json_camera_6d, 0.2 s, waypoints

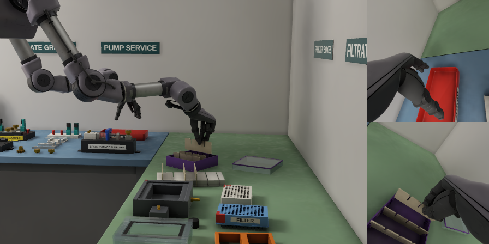R 66 69 1760, 4 97 23, 66 -20 73, 0, tips 15 39 124, 21 51 125, 5 52 124, -12 42 56, -28 40 51. L -263 -24 2245, 0 99 16, -83 9 -55, 96, tips 15 12 123, 26 -105 124, 5 -106 125, -16 -106 122, -40 -102 103. Base. Camera 1290, 0 -99 -16
{"right": {"position": [0.066, 0.069, 1.760], "rotation": [-0.752, -0.118, 0.648, 0.657, -0.199, 0.727], "gripper": 0.000, "thumb": [0.015, 0.039, 0.124], "index": [0.021, 0.051, 0.125], "middle": [0.005, 0.052, 0.124], "ring": [-0.012, 0.042, 0.056], "little": [-0.028, 0.040, 0.051]}, "left": {"position": [-0.263, -0.024, 2.245], "rotation": [0.558, 0.135, -0.819, -0.830, 0.087, -0.551], "gripper": 0.096, "thumb": [0.015, 0.012, 0.123], "index": [0.026, -0.105, 0.124], "middle": [0.005, -0.106, 0.125], "ring": [-0.016, -0.106, 0.122], "little": [-0.040, -0.102, 0.103]}, "base": [0.000, 0.000, 0.000]}

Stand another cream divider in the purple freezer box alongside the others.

{"right": {"position": [0.066, 0.073, 1.762], "rotation": [-0.752, -0.116, 0.648, 0.657, -0.203, 0.726], "gripper": 0.000, "thumb": [0.017, 0.052, 0.119], "index": [0.020, 0.045, 0.122], "middle": [0.005, 0.047, 0.122], "ring": [-0.012, 0.042, 0.056], "little": [-0.027, 0.040, 0.051]}, "left": {"position": [-0.264, -0.024, 2.245], "rotation": [0.557, 0.134, -0.819, -0.830, 0.085, -0.551], "gripper": 0.096, "thumb": [0.015, 0.012, 0.123], "index": [0.026, -0.105, 0.124], "middle": [0.005, -0.106, 0.125], "ring": [-0.016, -0.106, 0.122], "little": [-0.040, -0.102, 0.103]}, "base": [0.000, 0.000, 0.000]}
